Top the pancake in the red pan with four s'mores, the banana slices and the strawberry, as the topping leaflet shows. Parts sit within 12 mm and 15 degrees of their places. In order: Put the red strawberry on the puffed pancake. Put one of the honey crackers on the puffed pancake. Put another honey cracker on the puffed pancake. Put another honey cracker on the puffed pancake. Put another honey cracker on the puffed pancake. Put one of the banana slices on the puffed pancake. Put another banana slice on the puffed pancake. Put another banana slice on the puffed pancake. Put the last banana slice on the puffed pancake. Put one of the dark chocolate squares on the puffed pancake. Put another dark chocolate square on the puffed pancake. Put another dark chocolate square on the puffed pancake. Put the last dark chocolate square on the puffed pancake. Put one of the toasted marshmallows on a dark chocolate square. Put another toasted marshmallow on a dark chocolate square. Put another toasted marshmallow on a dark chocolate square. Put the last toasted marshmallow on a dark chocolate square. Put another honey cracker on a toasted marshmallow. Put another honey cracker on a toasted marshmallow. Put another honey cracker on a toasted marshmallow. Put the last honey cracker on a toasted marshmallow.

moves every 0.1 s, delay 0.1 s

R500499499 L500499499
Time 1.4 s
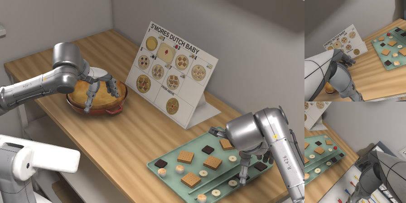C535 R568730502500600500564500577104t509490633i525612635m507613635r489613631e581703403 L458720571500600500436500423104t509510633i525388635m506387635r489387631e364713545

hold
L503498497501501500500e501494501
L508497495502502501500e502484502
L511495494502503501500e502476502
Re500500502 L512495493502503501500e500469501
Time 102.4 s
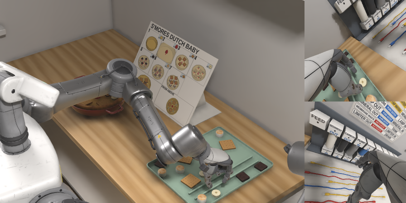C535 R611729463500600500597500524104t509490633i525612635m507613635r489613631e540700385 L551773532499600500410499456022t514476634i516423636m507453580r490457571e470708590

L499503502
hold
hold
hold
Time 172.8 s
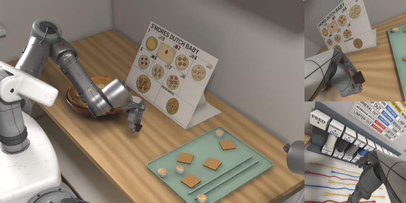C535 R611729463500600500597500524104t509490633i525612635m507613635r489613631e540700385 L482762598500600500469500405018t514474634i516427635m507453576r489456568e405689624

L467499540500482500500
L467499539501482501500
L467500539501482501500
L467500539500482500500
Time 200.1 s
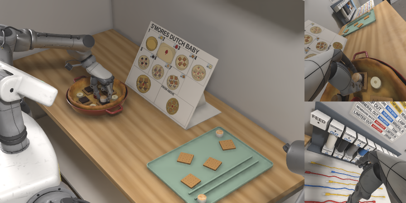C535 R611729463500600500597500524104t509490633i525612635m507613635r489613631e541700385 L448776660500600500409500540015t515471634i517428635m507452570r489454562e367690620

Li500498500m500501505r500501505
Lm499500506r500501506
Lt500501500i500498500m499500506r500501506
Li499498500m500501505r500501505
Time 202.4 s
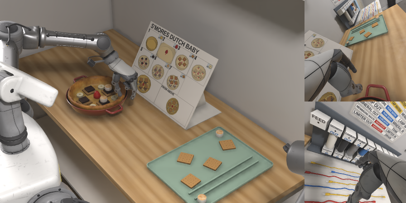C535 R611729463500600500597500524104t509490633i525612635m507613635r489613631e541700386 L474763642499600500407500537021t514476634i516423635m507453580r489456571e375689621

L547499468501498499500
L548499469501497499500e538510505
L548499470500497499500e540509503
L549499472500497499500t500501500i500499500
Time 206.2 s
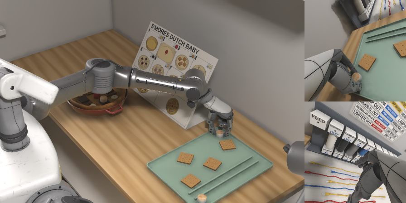C535 R611729463500600500597500524104t509490633i525612635m507613635r489613631e540699385 L562783609500600500403500524013t515470634i516428636m507453580r489456571e452716606

Lt500494498i501506498m500500496r500500497
Lt501493499i501507498r500500497
L499497499t500493499m500500497r500500497
L499496499t500493499m500500497r500500497
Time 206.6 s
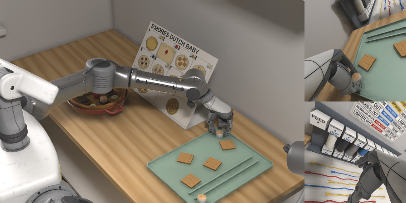C535 R611729463500600500597500524104t509490633i525612635m507613635r489613631e540699385 L562783609500600500403500524012t515469634i517429635m507453577r489456568e452716606

L498494499t500494499m500500497r500500497
L498491500t500494499m500500497r500499497
L498488500t500494499m500500497
L498486500
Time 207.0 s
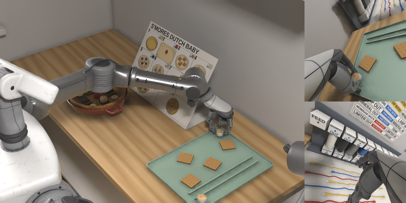C535 R611729463500600500597500524104t509490633i525612635m507613635r489613631e540699385 L562781609500600500403500524011t515468634i517429635m507453573r489456564e451715606

L498486500t500494499m500499498r500499498
L499487500
L499492500
hold
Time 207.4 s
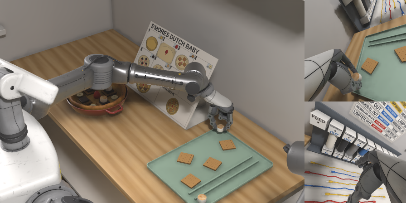C535 R611729463500600500597500524104t509490633i525612635m507613635r489613631e540699385 L562775609500600500403500524011t516468634i517429635m507452570r489455562e451712607

L498499500
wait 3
L498499500
hold
hold
L497489500
L494479501
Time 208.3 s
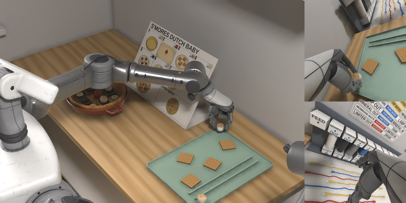C535 R611729463500600500597500524104t509490633i525612635m507613635r489613631e540699385 L562775609500600500403500524011t516468634i517429635m507452570r489455562e451712607

L479473502e482483514
L463474503
L451480506499499500500
L445489507
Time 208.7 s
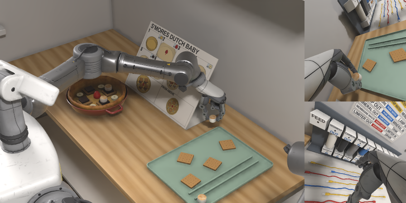C535 R611729463499600500597501524104t509490633i525612635m507613635r489613631e540699385 L551764610501600501403500524011t516467634i517429635m507452570r489455562e441706613

L443496508
L444499509499499501500
L445500513e452489512
L445500516499499501500
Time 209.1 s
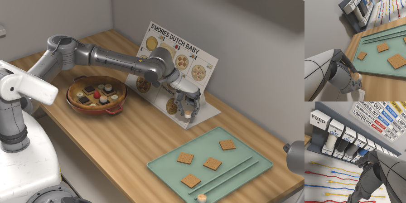C535 R611729463499600500597500524104t509490633i525612635m507613635r489613631e540699385 L528762614501600501402501522011t516467634i517429635m507452570r489455562e418702622

L446499518
L446500520499499501500
L448500521
L448500523500499501500
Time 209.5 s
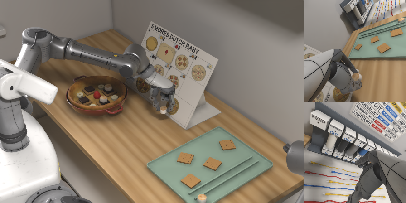C535 R611729463500600500597500524104t509490633i525612635m507613635r489613631e540699385 L506762622501600500402501520011t516467634i517429635m507452570r489455562e397696625

L449500524t500494498i500506499
L449500524499499500500
L450500525
L450499526500499501500
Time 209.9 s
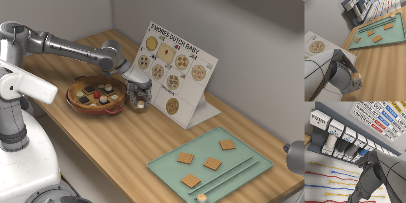C535 R611729463500600500597500524104t509490633i525612635m507613635r489613631e540699385 L484763631501600500402501519010t516467634i516429635m507452570r489455562e378689622

L451499527500499501500
L451499527
L451499528500499501500
L451499527500498501500t500495499i501507499
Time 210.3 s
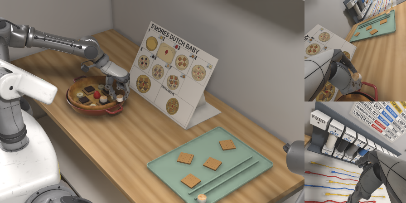C535 R611729463500600500597500524104t509490633i525612635m507613635r489613631e540699385 L463763643501600500402501518010t516467634i516429635m507452570r489455562e365682618

L450500527t500495499
L451501527t500495499
L453503526499499501500t500494498
L455507525t500494498
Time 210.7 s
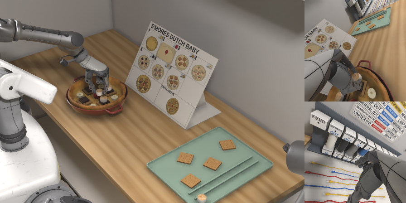C535 R611729463500600500597500524104t509490633i525612635m507613635r489613631e540699385 L442763654501600500401501516011t516468634i516430636m507452570r489455562e357676613

L461511521t500494498
L469516516t500494499
L481519509t500494499
L492520504501500500500t499494499
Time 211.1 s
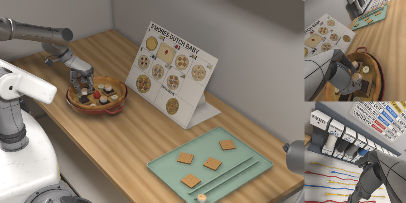C535 R611729463500600500597500524104t509490633i525612635m507613635r489613631e540699385 L427769663500600499401500515011t516468634i516430636m507452570r489455562e355675612

L498517500t499494499
L499511499t500496499i501505499
L499504498t500498500i500502500
Lt500500499i500499500
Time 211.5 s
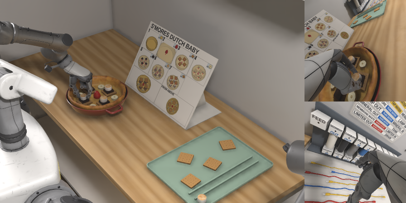C535 R611729464500600500597500524104t509490633i525612635m507613635r489613631e540699385 L426776663500600500401500516011t516468634i517430636m507452570r489455562e356678613

Lt500501500
L500499499i500499500
Lt500501500
Lt500503500i500497500
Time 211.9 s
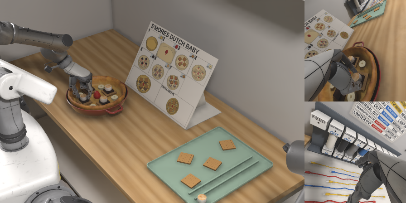C535 R611729463500600500597500524104t509490633i525612635m507613635r489613631e540699385 L426776663500600500401500515013t515469634i516428636m507452570r489455562e356678613

Lt499506500i500495500m500500502r500501503
Lt499505500m500501505r500501506
Li500498499m500500506r500501506
Lm500500506r500501505
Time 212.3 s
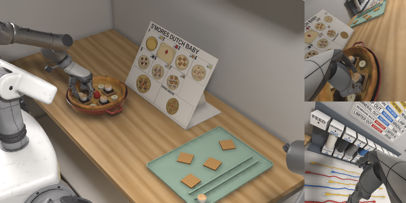C535 R611729463500600500597500524104t509490633i525612635m507613635r489613631e540699385 L426776663500600500401500515021t514475634i516423636m507453574r489456566e356678613

Lm500500505r500501504
Lm500500502
Lm500500502
hold
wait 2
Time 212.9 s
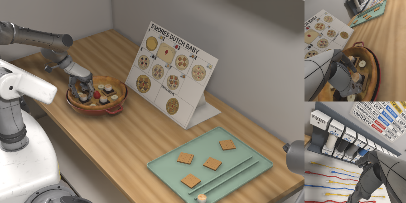C535 R611729463500600500597500524104t509490633i525612635m507613635r489613631e540699385 L426776663500600500401500515021t514475634i517423635m507453580r489457571e356678613

hold
L500499498
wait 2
L500498499
hold
L500497499
L500489498
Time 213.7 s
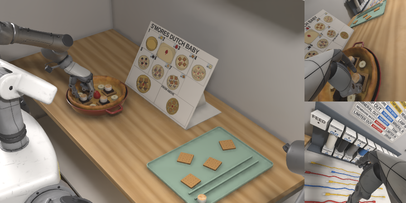C535 R611729463500600500597500524104t509490633i525612635m507613635r489613631e540699385 L427776663500600500401500515021t514475634i517423635m507453580r489457571e356678613

L502479495
L511472484500499500500
L522471470
L529478461500498500500
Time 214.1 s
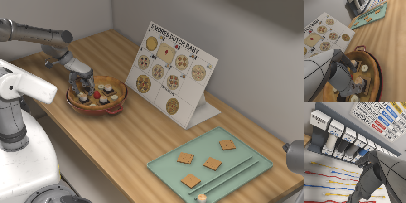C535 R611729464500600500597500524104t509490633i525612635m507613635r489613631e540699385 L429769660500600500401500515021t514475634i517423635m507453580r489457571e354674611

L533488456500497500500t500499500
L535495455500496500500t500494499i500504499m500500498r500500499
L535499455500496500500t500499500i500499500m499500500r500500501
L534500454500496499500t500502501i500499501r500500501
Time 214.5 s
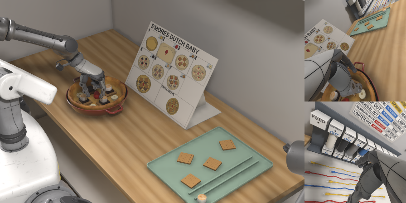C535 R611729463500600500597500524104t509490633i525612635m507613635r489613631e540699385 L443763643499600500401499511019t515473634i517424635m507453579r489457571e353670609

L535499453499495499500
L535499453499495499500t500502500m500500501
L535499454500495498500e515520513
L534500455500495498500
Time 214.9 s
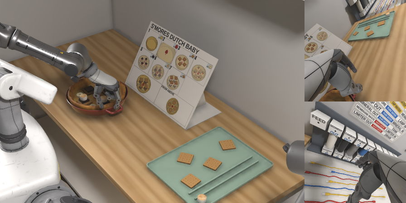C535 R611729463500600500597500524104t509490633i525612635m507613635r489613631e540699385 L458762624499600500400499504022t514475634i517422636m506453580r489457572e355675612

L535499455500495499500
L534500455500495499500
L535499455500496499500t500501500
L534500455500496499500
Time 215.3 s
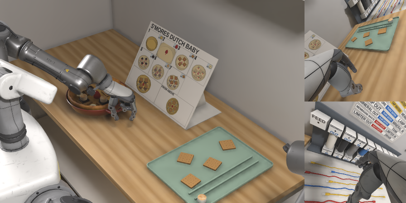C535 R611729463500600500597500524104t509490633i525612635m507613635r489613631e540699385 L474762605499600500400499497022t514475634i517422636m506453580r489457572e365686618

L535500454500495500500
L535499454500495500500e556540509
L535499455500495499500e560535504
L534499454500496499500e564534498
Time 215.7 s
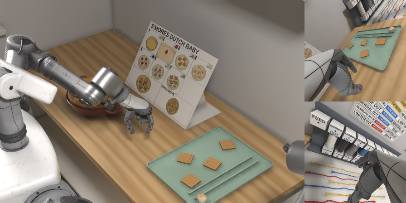C535 R611729463500600500597500524104t509490633i525612635m507613635r489613631e540699385 L489763586499600500401499490022t514476634i517422636m506453580r489457572e385704624

L534499454500496500500
L534499455500496500500
L534500455501495500500
L534499454501495500500
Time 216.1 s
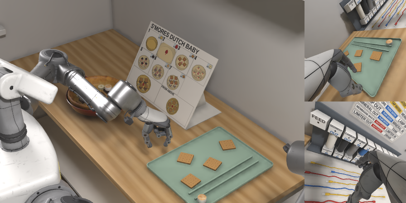C535 R611729463500600500597500524104t509490633i525612635m507613635r489613631e540699385 L505762567500600499401500483022t514476634i517422636m506453580r489457572e412717622

L534499455500496499500
L534500455500496499500e559511470
L533502455500496499500e556508466
L533505456500496499500e551509463
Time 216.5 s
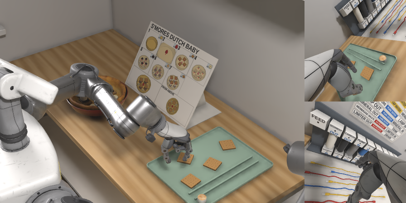C535 R611729463500600500597500524104t509490633i525612635m507613635r489613631e540699385 L520763548500600500403500476022t514476634i517422636m506453580r489457572e439725611

L532509457500497499500e545511462
L528516463e534513466
L521522472
L512521484
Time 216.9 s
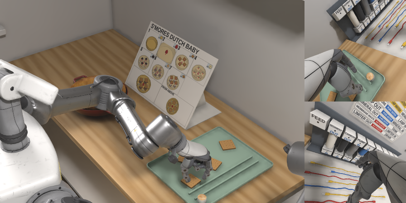C535 R611729463500600500597500524104t509490633i525612635m507613635r489613631e540699385 L535767530499600500404499472022t514476634i517422636m506453580r489457572e459729596

L504517494
L500510499
hold
hold
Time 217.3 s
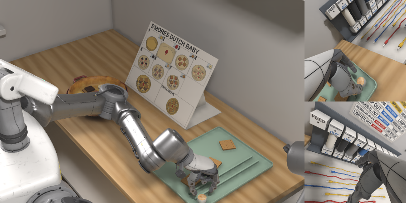C535 R611729463500600500597500524104t509490633i525612635m507613635r489613631e540699385 L538774525500600500404500472022t514476634i517422636m506453580r489457572e462733591

hold
hold
hold
L498499503
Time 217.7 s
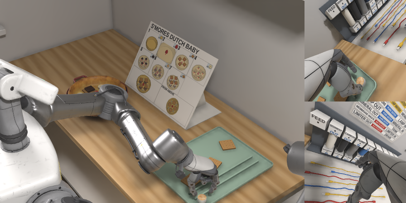C535 R611729463500600500597500524104t509490633i525612635m507613635r489613631e540699385 L538775525500600500404500472022t514476634i517422636m506453580r489457572e462733591

hold
hold
hold
L498505500
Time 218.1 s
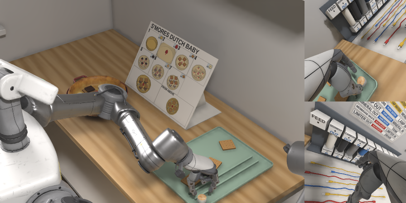C535 R611729463500600500597500524104t509490633i525612635m507613635r489613631e540699385 L538775526500600500404500472022t514476634i517422636m506453580r489457572e461733591

L498511500
L499515500
L499515500
L498512500
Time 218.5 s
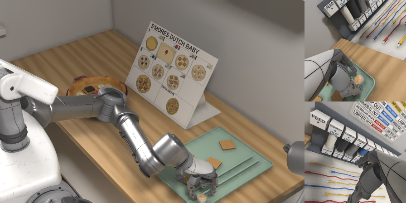C535 R611729463500600500597500524104t509490633i525612635m507613635r489613631e540699385 L538780525500600500404500472022t514476634i517422636m506453580r489457572e460736591

L498507501500499500500
L499502501
L499500500500500500500
hold
